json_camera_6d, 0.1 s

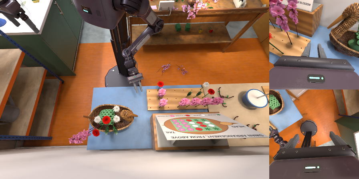R -523 -303 592, 1 38 93, -92 -36 16, 110. L 35 9 908, 32 94 11, -93 33 -13, 24. Base. Camera 960, -2 -38 -92
{"right": {"position": [-0.523, -0.303, 0.592], "rotation": [-0.390, 0.854, -0.344, -0.921, -0.357, 0.159], "gripper": 0.110}, "left": {"position": [0.035, 0.009, 0.908], "rotation": [0.159, 0.058, -0.986, -0.933, 0.334, -0.131], "gripper": 0.024}, "base": [0.000, 0.000, 0.000]}

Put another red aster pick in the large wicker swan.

{"right": {"position": [-0.522, -0.302, 0.592], "rotation": [-0.391, 0.854, -0.345, -0.921, -0.357, 0.158], "gripper": 0.110}, "left": {"position": [0.082, -0.010, 0.934], "rotation": [0.187, 0.026, -0.982, -0.897, 0.413, -0.160], "gripper": 0.024}, "base": [0.000, 0.000, 0.000]}
